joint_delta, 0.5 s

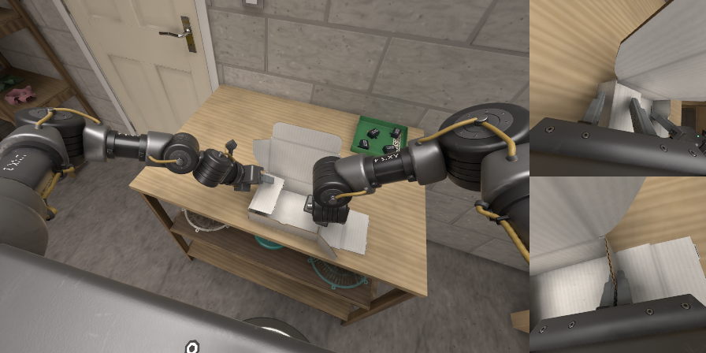R joints 85 -2 -126 97 -63 -36 17, 520 -59 20, 47 -6 -88, -12 -99 0, 2. L joints 68 44 -101 109 -21 -28 -47, 550 141 67, 50 -49 -72, -10 -85 51, 43. Torso joints 778. Base. Head 15 52. Camera 120 19 666, 59 16 -79, 27 -96 0

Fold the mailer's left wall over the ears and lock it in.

R495506501484520517472498 L551361461452254355618497 T499 B500500501
